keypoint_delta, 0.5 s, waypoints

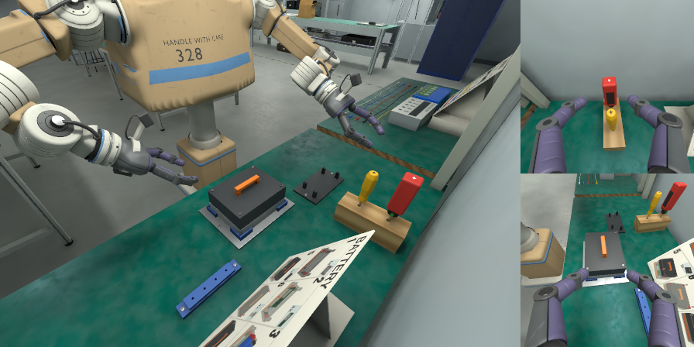R -163 326 410, 61 64 46, 60 0 -80, 57, tips 0 -36 146, 0 37 147. L 285 287 506, 68 45 -58, -66 3 -75, 61, tips 0 39 146, 0 -39 147. Base. Camera 578, 1 63 78, 100 -2 0

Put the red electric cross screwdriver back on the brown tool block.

done
